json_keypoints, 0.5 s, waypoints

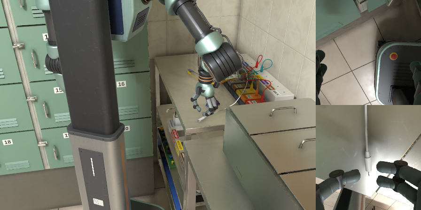R 192 -346 916, -6 4 -100, -49 -87 0, 21, tips 0 -20 130, 12 19 131, -12 19 131. L 216 263 608, 15 3 -99, 0 -100 -3, 126, tips 0 75 145, 12 -74 147, -12 -74 147. Base. Camera -1005 -596 1641, 82 31 -49, 34 -94 -3
{"right": {"points": [199.3, -350.4, 1035.6, 202.5, -328.2, 915.9, 182.0, -364.1, 915.8], "thumb": [0.0, -19.7, 129.6], "index": [11.5, 18.9, 130.7], "middle": [-11.5, 18.6, 130.7]}, "left": {"points": [197.8, 259.2, 726.2, 215.7, 190.2, 605.2, 216.1, 336.2, 610.2], "thumb": [0.0, 75.1, 145.5], "index": [11.5, -74.1, 146.5], "middle": [-11.5, -74.1, 146.5]}, "base": [0.0, 0.0, 0.000]}

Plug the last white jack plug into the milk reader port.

{"right": {"points": [206.0, -352.6, 1002.0, 208.8, -330.3, 882.3, 189.2, -367.1, 882.3], "thumb": [0.0, -20.1, 129.3], "index": [11.5, 19.3, 130.7], "middle": [-11.5, 18.8, 130.8]}, "left": {"points": [197.9, 259.3, 726.2, 215.8, 190.3, 605.2, 216.2, 336.3, 610.1]}, "base": [0.0, 0.1, 0.000]}
